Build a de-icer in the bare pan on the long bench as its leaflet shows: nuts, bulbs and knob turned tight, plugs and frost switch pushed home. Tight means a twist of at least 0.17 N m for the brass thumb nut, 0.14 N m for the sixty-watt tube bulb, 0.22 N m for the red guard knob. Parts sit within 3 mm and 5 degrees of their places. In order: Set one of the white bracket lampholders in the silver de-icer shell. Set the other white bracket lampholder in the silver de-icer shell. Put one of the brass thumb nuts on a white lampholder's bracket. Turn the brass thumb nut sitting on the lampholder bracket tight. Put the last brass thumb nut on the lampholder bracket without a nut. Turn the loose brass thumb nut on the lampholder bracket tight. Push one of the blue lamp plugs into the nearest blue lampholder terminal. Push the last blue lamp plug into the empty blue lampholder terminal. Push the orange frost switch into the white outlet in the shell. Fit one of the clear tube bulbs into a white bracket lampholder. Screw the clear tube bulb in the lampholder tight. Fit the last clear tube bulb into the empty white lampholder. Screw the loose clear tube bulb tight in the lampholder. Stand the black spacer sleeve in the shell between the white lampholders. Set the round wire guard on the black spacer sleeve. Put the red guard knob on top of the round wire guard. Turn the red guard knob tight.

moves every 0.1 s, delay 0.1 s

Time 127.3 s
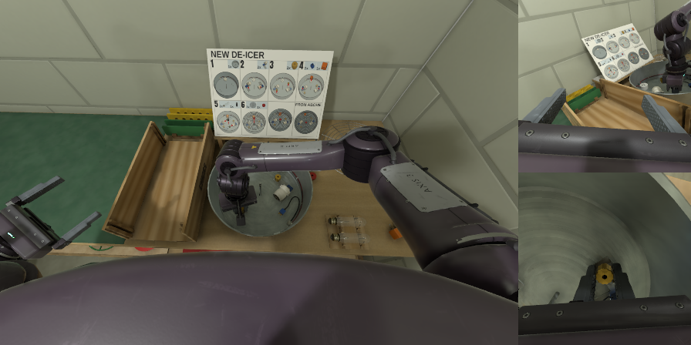C560 R488668311500600500404500472024e558577307 L401605297560507580574534442110e383531211

hold
hold
hold
R502499499
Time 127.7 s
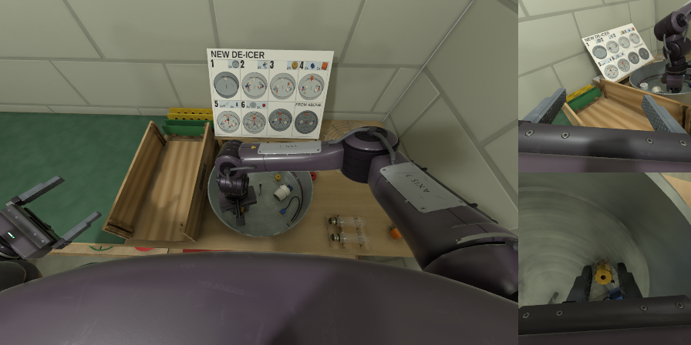C560 R488668311500600500404500472036e559577307 L401605297560507580574534442110e383531211

hold
hold
hold
R500477500500497500500e498476508 L510501506485501490492
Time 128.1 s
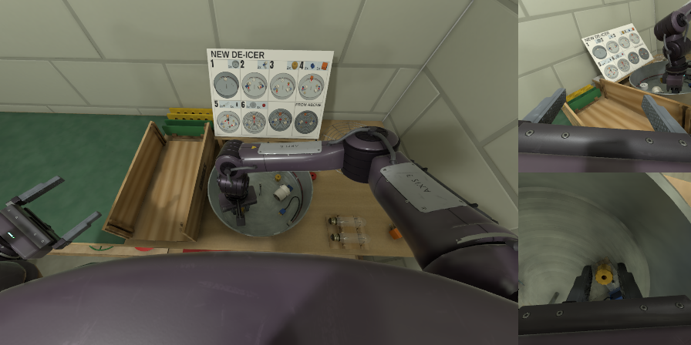C560 R488668311500600500404500472036e559577307 L401605297559507580574534442110e383531211

R500455500500493501500e498452514 L519503513470501481483
R501450502501490501500e498447512 L523503515465500479500
R502456504500487500500e498453507 L524503514465498479475
R501465509500480500500e495461504 L523503513464496480500
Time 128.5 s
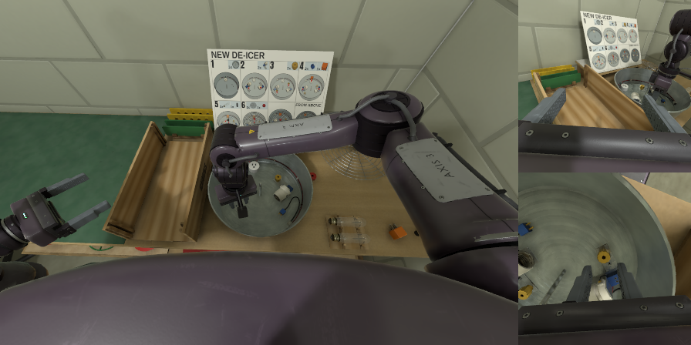C560 R488649312499600500409499458036e559557312 L410607304565525572576479439102e385523213

R500475516501474500497e494463501 L521502513464495481475e503494502
R500483522501469500500e493469499 L521502513463494482500e500495507
R500487526501466500500e492478498 L521502514463493483492
R500492529501463500500e492484498 L522503514463491485500
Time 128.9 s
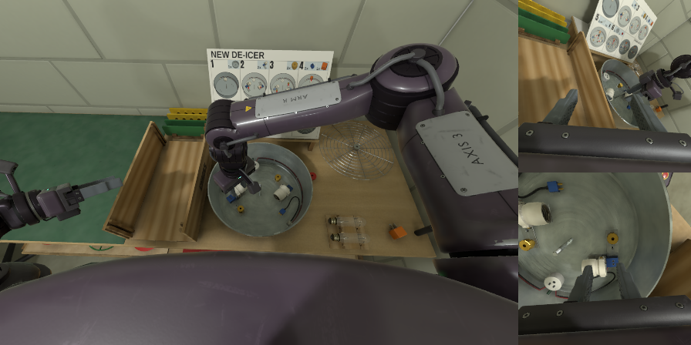C560 R488640322499600501438500422033e557543312 L419609311569543558567431472069e385520216

R500497530501460500497e491488498 L522502513463489486491
R500500530502459500500e488488497 L522502512462488487500
R499502529502460500500 L522502512462487488492
R499505526502462500500 L521501512462486489500
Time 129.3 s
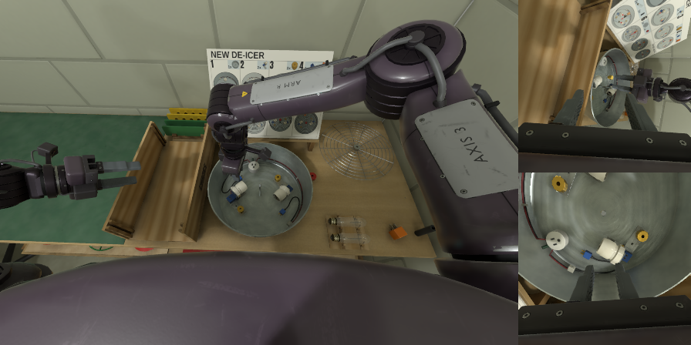C560 R487640335498600502495502400030e551538310 L428610317571558541550418529052e382524222

R500508523502465500500 L521501513462486491492
R501513519502468500500 L521502513462485493500
R501517515502471500500e489515500 L521501512462484494492
R501523508502476500500e495523502 L522500511462483496500
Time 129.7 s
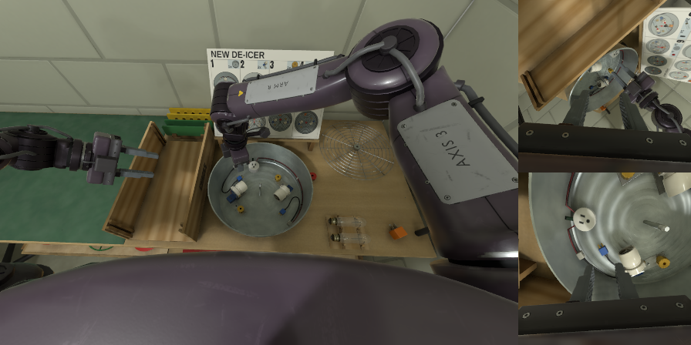C560 R487646345497600503544504410030e547540309 L437611323572567520528446579036e376537235

R501527502502480500500e496526502 L521501511463484498494
R501526499501484500500e495526501 L518501509468486499500
R501522499501488500500e496524500 L515500506475489500500
R501514498501492500500e498518499 L510500503483492501500
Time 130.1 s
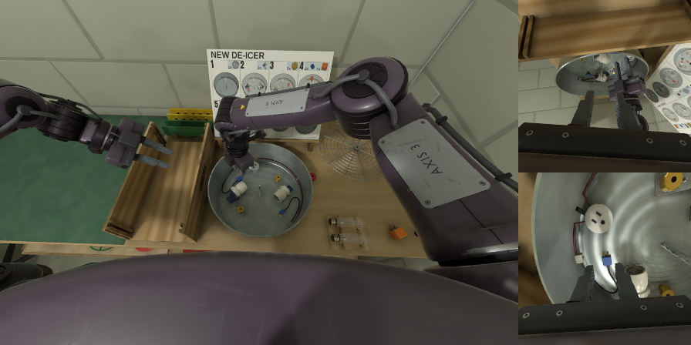C560 R487658345496600503565505424030e546551309 L445612328571570502507490599030e376557252

R501507497501496500500 L507499501490495501500
R501503498501498500500 L504499499495498500500
hold
hold
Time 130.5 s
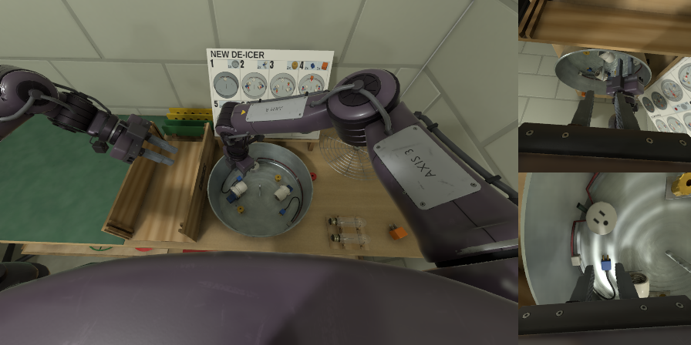C560 R487660345496600504568506427030e546553310 L446611328571570498502500600030e377561257

hold
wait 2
L502498497
hold
hold
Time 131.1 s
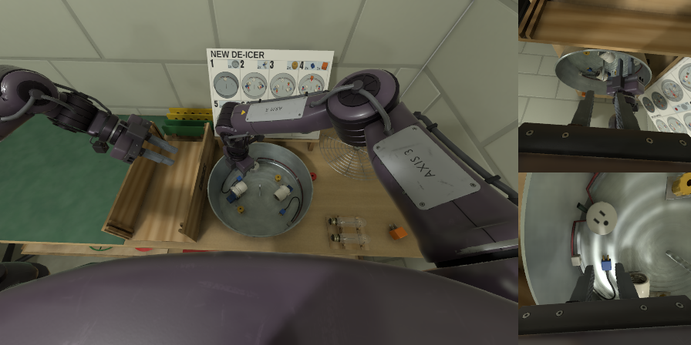C560 R487660345496600504568506427030e546553310 L447611328571570498503500600030e377561257

hold
R503512500e498516498
R504524501e494525497
R503523500e492521496
